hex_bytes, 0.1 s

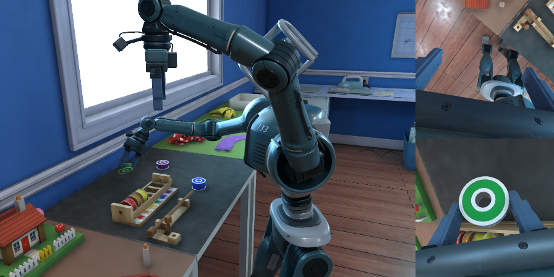R -361 568 1375, -44 83 -34, 37 52 77, 63. L -118 163 815, 0 100 0, -7 0 100, 110. Base. Camera 694, 0 31 95, 100 1 0

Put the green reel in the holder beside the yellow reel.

74D7E57C57F87A39F17AE800800800800800800000800800800
